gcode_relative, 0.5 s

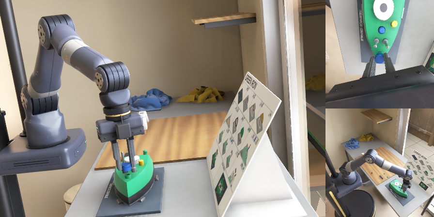R 419 -482 907, 0 0 -100, 93 36 0, 24. Base. Camera 591 -1496 1269, -6 97 -22, 99 3 -12

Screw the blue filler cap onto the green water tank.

G91 G1 X-0.2 Y0.4 Z-7.4 A0.3 B0.0 C0.0 S13.7
